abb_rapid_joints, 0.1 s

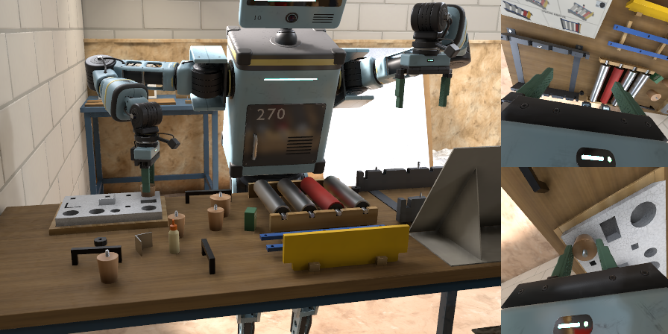R joints 92 107 -93 138 78 -74 -43, 237 -449 920, 0 -1 -100, 97 -25 0, 42. L joints 131 42 -90 90 107 -106 50, 500 244 1185, 0 1 -100, 0 -100 -1, 110. Torso joints 464. Base. Camera 1656 -442 1363, -94 20 -27, 20 98 1
T_ROB_R: MoveAbsJ [92.0,107.1,-93.2,138.2,77.9,-74.0,-42.6], vmax, fine, tool0;
T_ROB_R: g_MoveTo 42.2;
T_ROB_L: MoveAbsJ [131.4,41.7,-89.6,89.9,106.8,-105.5,50.5], vmax, fine, tool0;
T_ROB_L: g_MoveTo 110.0;
Set_torso [464.1];
Set_base [0.0,0.0,0.0];

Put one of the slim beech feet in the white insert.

T_ROB_R: MoveAbsJ [91.5,106.7,-93.8,137.9,77.1,-73.1,-42.4], vmax, fine, tool0;
T_ROB_R: g_MoveTo 36.4;
T_ROB_L: MoveAbsJ [131.4,41.6,-89.6,89.9,106.8,-105.5,50.4], vmax, fine, tool0;
